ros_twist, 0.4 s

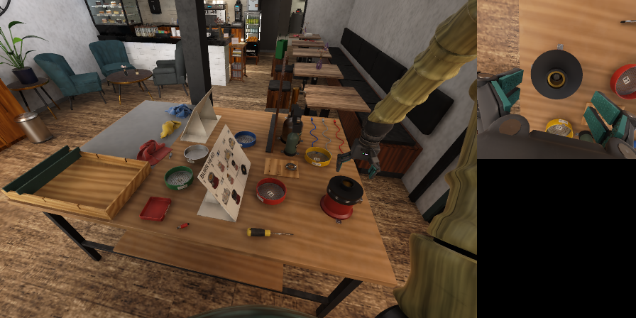R 580 -652 244, 1 -3 -100, 60 80 -2, 112. Base. Head -16 40. Camera 133 -24 818, 74 -21 -64, -27 -96 0

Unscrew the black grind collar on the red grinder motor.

twist: {linear: {x: 0.007, y: 0.013, z: -0.005}, angular: {x: 0.06, y: 0.02, z: -0.13}}
gripper: {position: 0.112}
cmd_vel: {linear: {x: 0.000, y: 0.000}, angular: {z: 0.000}}
head: {pan: 0.00, tilt: 0.00}
